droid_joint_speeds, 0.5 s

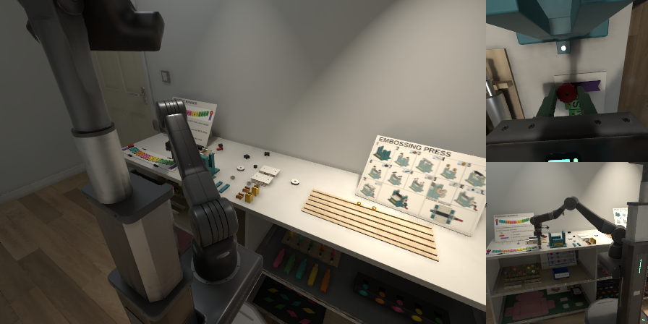R joints -61 65 41 0 74 150, 457 584 38, 0 0 -100, -100 -1 0, 37. Torso joints 401. Base. Camera -307 -324 654, 75 45 -49, 53 -85 1

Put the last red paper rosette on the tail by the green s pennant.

[0.00, 0.04, 0.01, 0.00, -0.05, 0.00, 1.00, 0.000, 0.000, 0.000, 0.000]
